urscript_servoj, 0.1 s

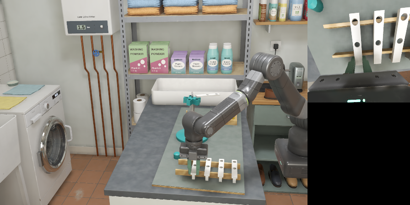R joints -39 53 60 0 67 134, 586 348 43, 0 0 -100, -100 8 0, 21. Torso joints 454. Base. Camera 544 1570 819, 15 -92 -36, -99 -14 -4
servoj([-0.6879, 0.9225, 1.0481, -0.0005, 1.1670, 2.3342])
rq_move(207)
set_torso([0.454])
set_base([0.000, 0.000, 0.0000])

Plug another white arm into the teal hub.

servoj([-0.6888, 0.9063, 1.0389, -0.0005, 1.1924, 2.3351])
rq_move(255)
